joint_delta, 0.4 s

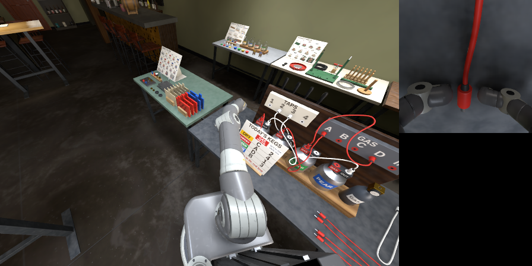R joints 9 87 -45 43 -96 -67 44, 797 -285 765, 23 7 -97, -28 96 0, 29, tips 0 -27 158, 30 126 156, 0 25 160, -30 125 157. Torso joints 805. Base. Camera 15 142 1670, 62 -12 -77, -19 -98 0

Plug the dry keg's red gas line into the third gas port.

R500504500498501505498490t500505500i500499501m500495500r500500500 B500500500
